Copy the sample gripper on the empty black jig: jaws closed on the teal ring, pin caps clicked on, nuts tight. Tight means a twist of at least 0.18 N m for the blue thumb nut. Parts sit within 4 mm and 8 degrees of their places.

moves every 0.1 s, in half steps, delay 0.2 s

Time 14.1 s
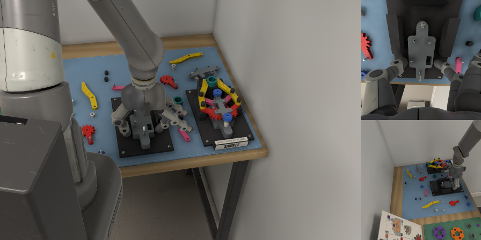C545 R486705445498600505598501520068t500453676i530622659m500544678r470622659e443552413

R503414518497496500500t500512500m500488500
R511422547497490500500t500512500m500488500e478488469
R523446579499484498500t500512500m500488500
R529474604496478498500t500502500m500498500
R531492612496476498500t500505499i500502498m500493498r500502498
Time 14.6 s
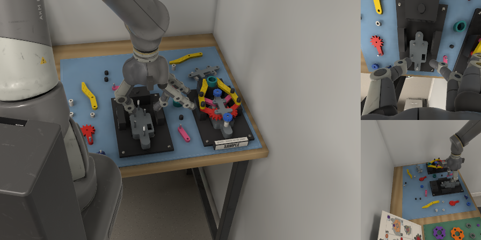C545 R488687452498600505597500525042t500466676i530622660m500531678r470622660e439546401

R531502612498476497500t500504500i500503497m500496500r500503497
R531502612500476497500t500505500
R531500612502476499500t500505500m500498501
R531500612500476497500t500504499i500503497m500494498r500503497
R532502614500476497500t500509497i500499500m500485495r500499500e521560567
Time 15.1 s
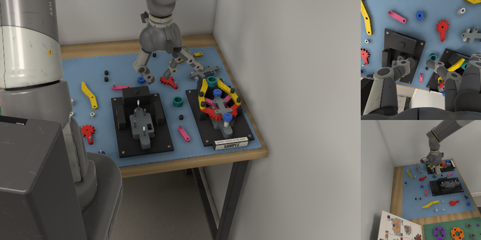C545 R496685482500600502588499547027t500473676i530621660m500523678r470621660e440558421

R529504614503476498500t500501500i500505496m500501500r500505496e524564564
R530520611503476498500i500505496m500505502r500505496
R529538604503478498500i500505496r500505496
R524560580503484498500i500504496r500504496
R513570550503490498500i500502498r500502498
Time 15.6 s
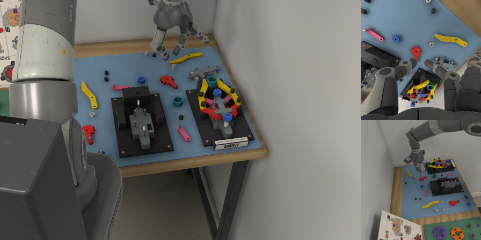C545 R505688513501600501575498566020t500477675i530622659m500520678r470622659e448576440

R504550522i500502498r500502498
R502520506i500504497r500504497
hold
R500500500i500502498r500502498
hold
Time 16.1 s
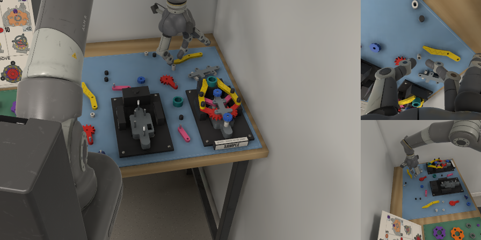C545 R508700522502600502571497570022t500476676i530624658m500522678r470624658e454590449

hold
hold
R497510500500498500500
R496522498
R498534497
R499536498
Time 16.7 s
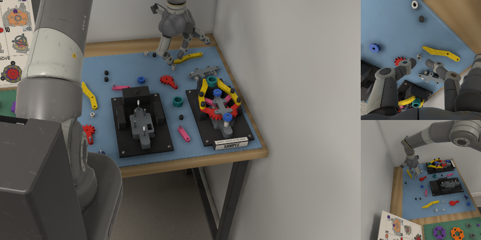C545 R507701523502600502571497571022t500476676i530625656m500522678r470625656e453590449

R500526500
hold
hold
Rt500503500m500496500
Rt500504500m500495500
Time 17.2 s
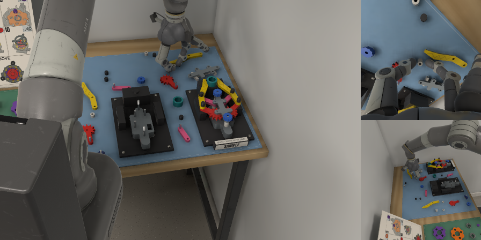C545 R507708522502600502571497571023t500476676i530625656m500522678r470625656e454593450

Rt500504500m500495500
Rt500504500m500495500
Rt500504500m500495500
Rt500504500m500495500
Rt500499500m500499499
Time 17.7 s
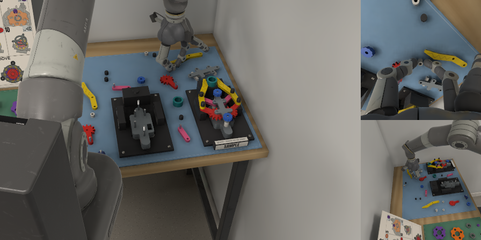C545 R507708522502600502571497571013t500480676i530625656m500517678r470625656e454593450

Rt500502499i500498502m500495498r500498502
Rt500505498i500493506m500490496r500493506
Rt500508497i500493506m500489495r500493506
R500498500i500493506m500490496r500493506
R500484500t500508497i500492506m500490496r500492506
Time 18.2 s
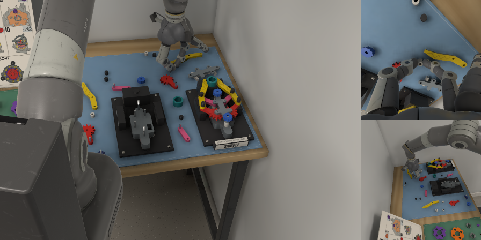C545 R507708522502600502571497571009t500481676i530623659m500513678r470623659e454593450

R500470500i500492506r500492506
R499470498i500492506r500492506
R500478497i500492505r500492505
R500488500
R501494502
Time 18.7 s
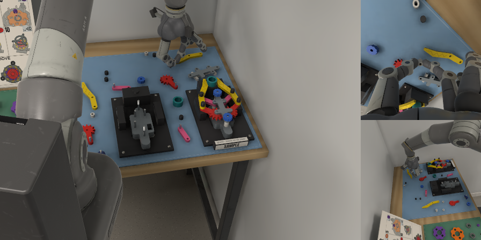C545 R507703522502600502571497571007t500482675i530611668m500513677r470611668e453590449

Ri500496502r500496502
Ri500495503r500495503
R498498497
R495486486i500496502r500496502
R488468471500502500500
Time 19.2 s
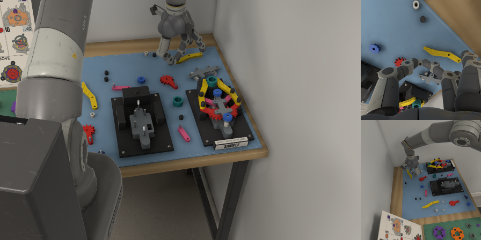C545 R507701522503600502570497571007t500482675i530603673m500513677r470603673e453589448

R475446441500506500500
R461434414502508499500i500498500r500498501e450412438
R455452399500510500500
R453480393499510498500i500497501
R453498393497510500500
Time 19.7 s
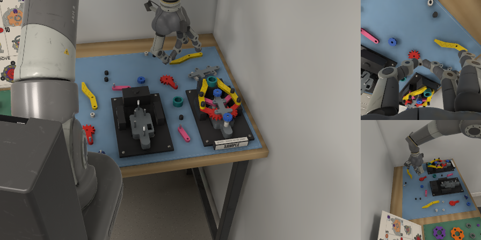C545 R502691510503600503573495568007t500482675i530598675m500513677r470598675e446575439

R453500393497510500500
R453500393497510500500
R454500394497510500500
R460500409497508500500e480464437
R469502430497506500500e485474454
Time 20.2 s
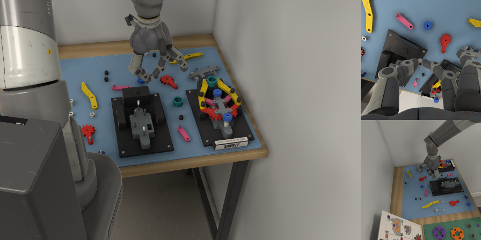C545 R489688481504600504579495561007t500482675i530595676m500513677r470597676e437557419

R482510461e491490479
R493514485e496502501
R500510497e496504508
R500504500
hold
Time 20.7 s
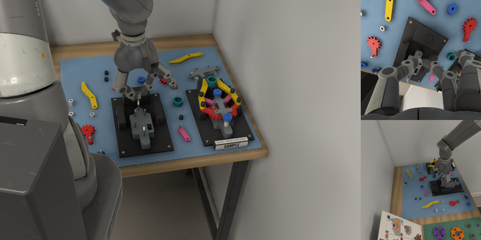C545 R482689465505600503582494557007t500482675i530595676m500513677r470597676e434551408

hold
hold
R498504501
R498510501503500500500
R498518501
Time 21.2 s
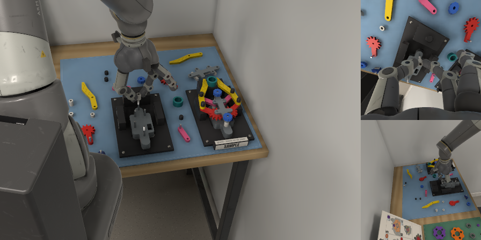C545 R481690465504600502582495557007t500482675i530595676m500513677r470597676e434551409

R500522500
R500522500
R500522500
R500524500
R499522498
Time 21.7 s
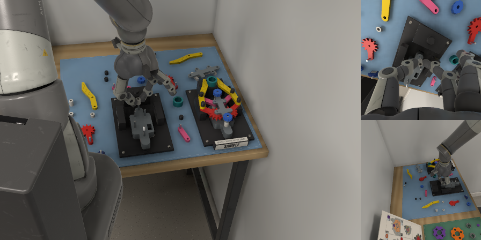C545 R481696465504600503582495557007t500482675i530595676m500513677r470597676e434553413

R500518500
R500516500
hold
hold
hold
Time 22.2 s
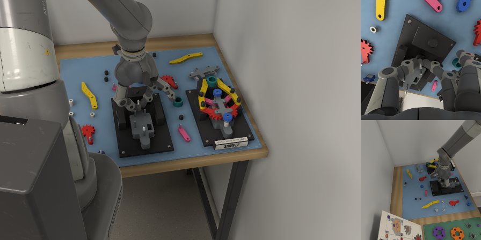C545 R481701465504600503582495557007t500482675i530595676m500513677r470597676e435556417

hold
Rt500506498m500493498
Rt500502499m500498499
Rt500499500m500501500
Rt500498500m500502500
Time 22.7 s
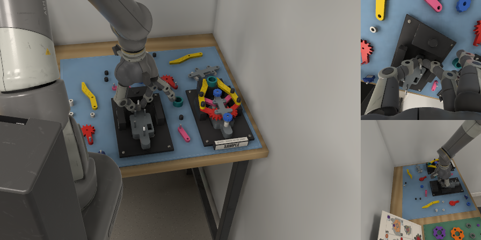C545 R481701465504600504582494557008t500482675i530595676m500513678r470597676e435556417

Rt500496500m500503500
Rt500496500m500503500
Ri500504498m500504500r500503498
Ri500515492m500504500r500515491
R500494500i500517491r500517490
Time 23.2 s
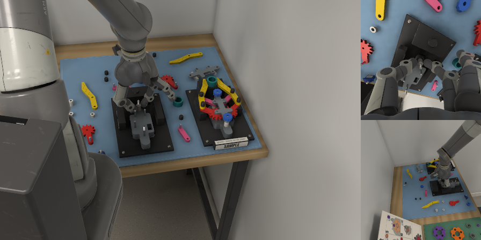C545 R481701465504600504582494557015t500479675i530595676m500517678r470597676e435556417

R500480500i500516490r500518488
R500464500i500515489r500514490
R499450498i500512490r500510492
R500454500i500509493r500506495
R500478500r500503497
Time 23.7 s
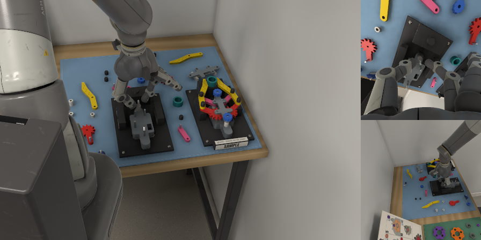C545 R481695465504600504582494557020t500477675i530618662m500521678r470620661e435554413

hold
R501500502
hold
R500500500
hold
